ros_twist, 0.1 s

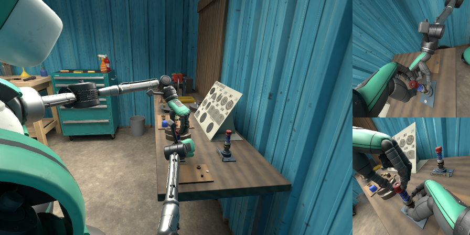R 639 153 58, 22 82 -53, 97 -25 0, 14, tips 15 27 124, 15 67 125, 6 45 63, -10 43 56, -22 42 50. L 641 157 134, -1 -1 -100, -12 99 0, 15, tips 15 -31 124, 24 -62 125, 6 -61 125, -10 -42 56, -22 -42 51. Camera 124 -395 475, 63 69 -35, 74 -67 2

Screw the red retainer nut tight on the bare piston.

right_twist: {linear: {x: 0.000, y: 0.001, z: 0.000}, angular: {x: 0.00, y: 0.00, z: 0.00}}
right_gripper: {position: 0.000}
right_thumb: {thumb_x: 0.000, thumb_y: 0.000, thumb_z: 0.000}
right_index: {index_x: 0.000, index_y: 0.000, index_z: 0.000}
right_middle: {middle_x: 0.000, middle_y: 0.000, middle_z: 0.000}
right_ring: {ring_x: 0.000, ring_y: 0.000, ring_z: 0.000}
right_little: {little_x: 0.000, little_y: 0.000, little_z: 0.000}
left_twist: {linear: {x: 0.000, y: 0.001, z: 0.000}, angular: {x: 0.00, y: 0.00, z: 0.00}}
left_gripper: {position: 0.000}
left_thumb: {thumb_x: 0.002, thumb_y: 0.011, thumb_z: 0.010}
left_index: {index_x: 0.000, index_y: 0.000, index_z: 0.000}
left_middle: {middle_x: 0.000, middle_y: 0.000, middle_z: 0.000}
left_ring: {ring_x: 0.000, ring_y: 0.000, ring_z: 0.000}
left_little: {little_x: 0.000, little_y: 0.000, little_z: 0.000}
